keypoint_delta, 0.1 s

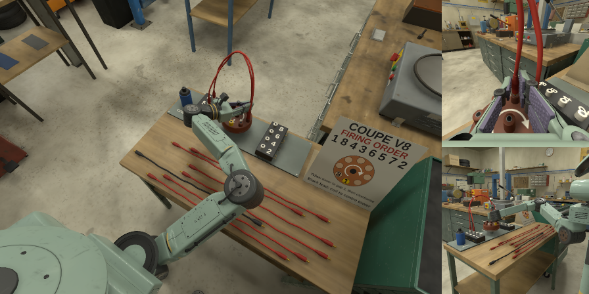R 102 696 611, 89 22 40, 41 0 -91, 14. Base. Camera 851, -1 86 51, 100 1 0

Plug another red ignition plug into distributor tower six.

R501511501505500488494500513 B500500500
